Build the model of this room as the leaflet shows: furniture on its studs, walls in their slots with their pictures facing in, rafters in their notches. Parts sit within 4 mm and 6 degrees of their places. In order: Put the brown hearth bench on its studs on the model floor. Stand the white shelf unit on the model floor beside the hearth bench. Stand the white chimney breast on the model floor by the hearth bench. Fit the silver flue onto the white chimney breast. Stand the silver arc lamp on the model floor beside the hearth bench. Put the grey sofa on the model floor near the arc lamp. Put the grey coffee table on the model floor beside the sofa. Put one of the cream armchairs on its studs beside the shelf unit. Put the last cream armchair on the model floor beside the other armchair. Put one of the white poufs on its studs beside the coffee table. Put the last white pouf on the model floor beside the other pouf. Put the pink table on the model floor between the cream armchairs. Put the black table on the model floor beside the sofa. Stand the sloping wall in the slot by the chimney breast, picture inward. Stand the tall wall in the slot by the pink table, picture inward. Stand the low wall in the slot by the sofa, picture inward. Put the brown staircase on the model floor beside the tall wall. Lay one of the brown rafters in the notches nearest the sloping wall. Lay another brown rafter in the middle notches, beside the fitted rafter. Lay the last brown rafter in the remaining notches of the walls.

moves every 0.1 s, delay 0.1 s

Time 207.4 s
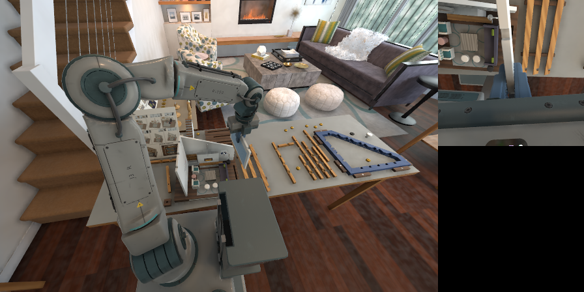C548 R522619360500600507598499520008e449534316 E403549

R501558494
R500556499500501500500
R500549500
R500535500
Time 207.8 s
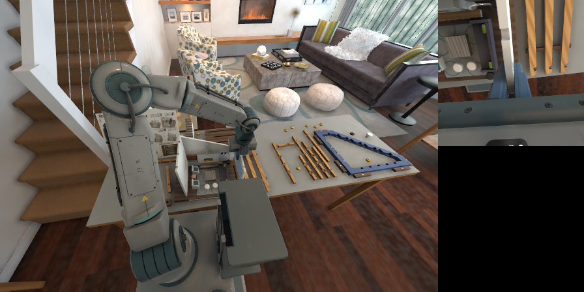C548 R523643357500600506599499512008e453540326 E403549

R500523500
R500511500
hold
hold
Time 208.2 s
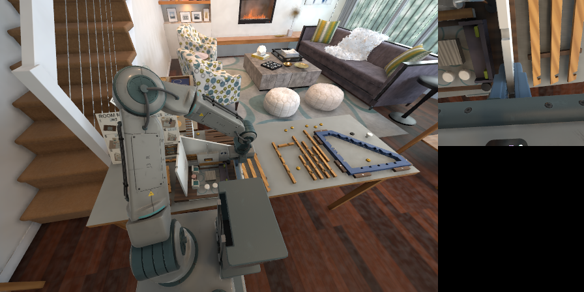C548 R523652357500600507599499512008e455543329 E403549

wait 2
R499500501
R499502502
R499504502
R499504501
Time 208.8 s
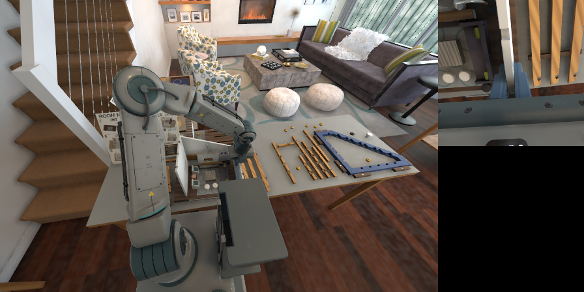C548 R523652358500600507599499512008e455543329 E403549

R500504500
R502502500
R502501500
hold
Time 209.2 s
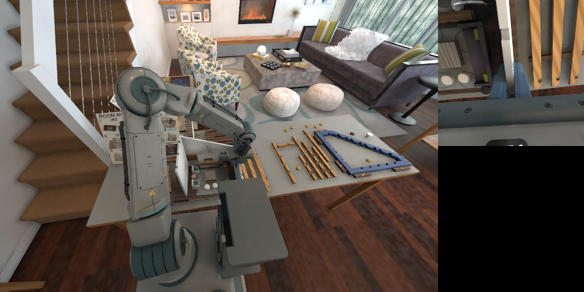C548 R523654358500600507599500512008e456544330 E403549

R499501500
R497501500
R497501499
hold
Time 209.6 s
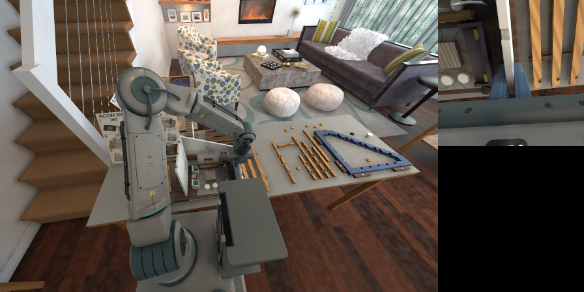C548 R522654358500600507599499512008e455544330 E403549

R500501498
R501501498
R501501499499500501500
R501502500498500500500
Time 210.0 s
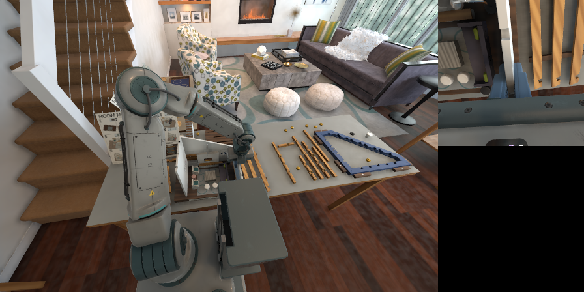C548 R523654357500600507599499512008e455544330 E403549

R500502501496500500500
R499502501496500499500
R499503501497500499500
R499504501497500500500
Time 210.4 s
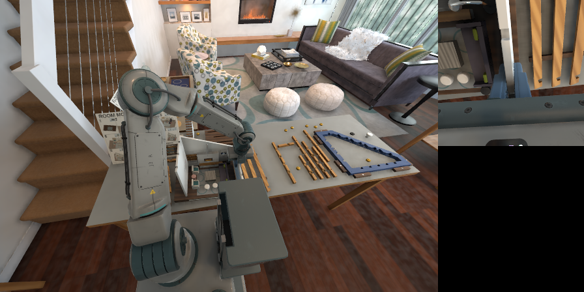C548 R522655358501600503599499512008e454546332 E403549

R500505501497500500500
R500505501
R500505501
R500505501
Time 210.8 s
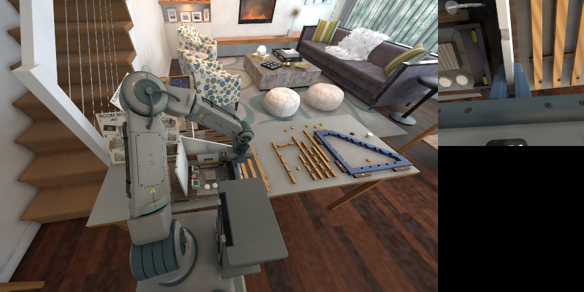C548 R522657359501600501599499512008e454548335 E403549

R500505501
hold
hold
R500501499501500500521
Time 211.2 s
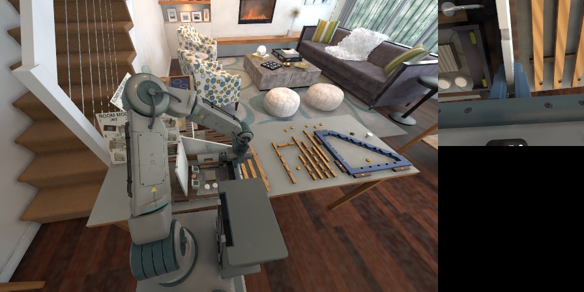C548 R522659359501600500599499512008e454549336 E403549

hold
hold
hold
hold
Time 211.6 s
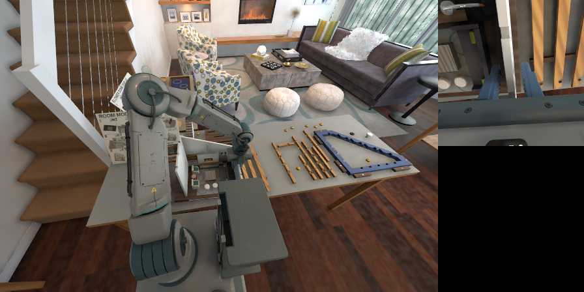C548 R522659359501600501599499512029e454549335 E403549

hold
R500489500
R500475500
R500459500
R499448501500499500500
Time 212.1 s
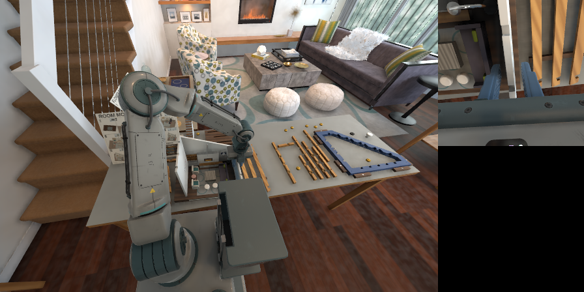C548 R522652359501600501599499512029e452545331 E403549

R496441504500498501500
R492440508499495502500
R484445517499490503500
R476454527499485504540
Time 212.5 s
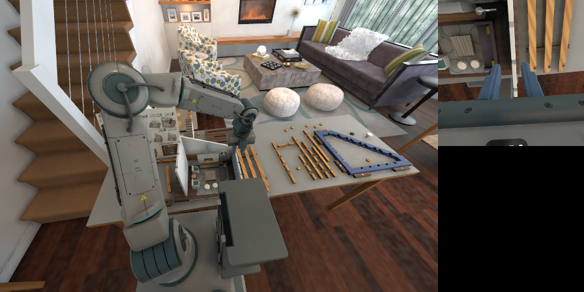C548 R520627361500600501598500518029e448537320 E403549

R467473537500479505540
R460493543501475506540
R457510546501474507540
R458518545502474507500
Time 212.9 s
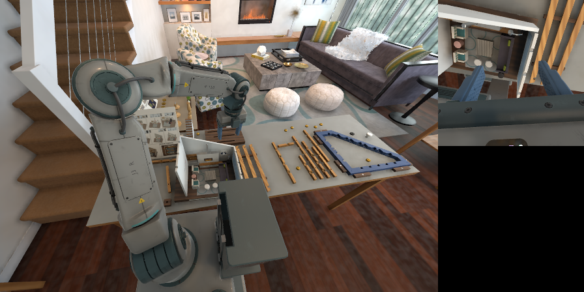C548 R505618377492600500588507547093e447538321 E403549

R459522545503475507500
R459522545503475507500
R458522545504475508500
R458522545505475508500
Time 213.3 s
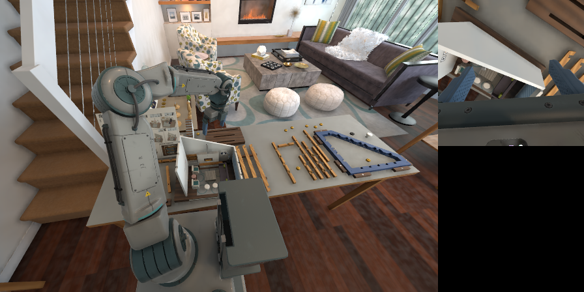C548 R487627396483598497563513576107e447546331 E403549

R459521544506475508500
R459522545506475508500e501530527
R459522545507475508500
R459522545508476508500
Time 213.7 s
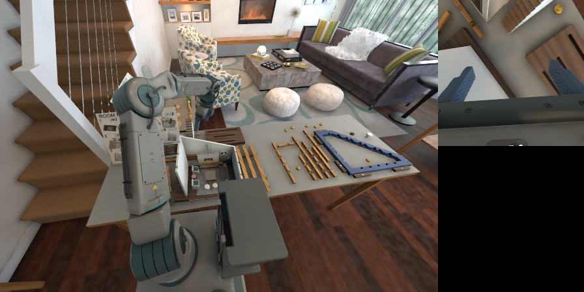C548 R469636415473596496529512595107e448558342 E403549

R460521544508477508500
R462521542508478507500
R469517534507482506500
R478512524505488505500
